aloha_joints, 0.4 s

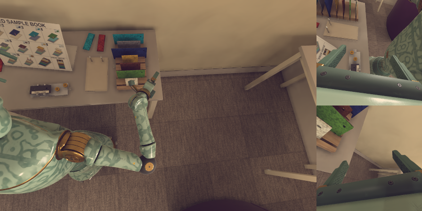R joints -21 70 36 128 -159 71 -54, 478 -489 205, 82 -21 -53, 46 -30 84, 110. L joints 68 64 -29 128 -83 94 -46, 345 162 323, -2 -78 -62, -99 -6 9, 110. Torso joints 335. Base. Camera 89 -502 1102, 28 -5 -96, 18 -98 10
[1.186, 1.110, -0.509, 2.226, -1.441, 1.633, -0.807, 1.00, -0.368, 1.227, 0.620, 2.229, -2.774, 1.245, -0.945, 1.00, 0.335, 0.000, 0.000, 0.000]

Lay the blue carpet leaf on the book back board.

[1.203, 1.090, -0.524, 2.224, -1.457, 1.637, -0.790, 1.00, -0.367, 1.222, 0.612, 2.213, -2.773, 1.224, -0.948, 1.00, 0.335, 0.004, -0.013, -0.027]
